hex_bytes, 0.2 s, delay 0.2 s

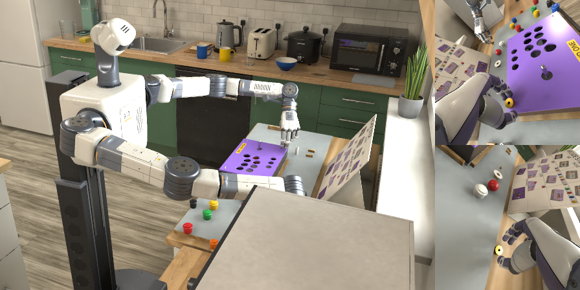R 297 856 1111, 10 99 -7, 56 0 83, 32, tips 15 24 125, 23 70 125, 6 70 125, -10 40 66, -21 39 59. L 301 801 1614, -3 100 -1, 3 2 100, 29, tips 15 -25 124, 23 -69 125, 6 -69 125, -10 -40 66, -21 -39 59. Camera 897, 1 45 89, 100 -2 0

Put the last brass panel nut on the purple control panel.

8087FB884800800800AB08008008008008008008008008008008008008008008008007FF800800800800B1A800800800800800800800800800800800800800800800
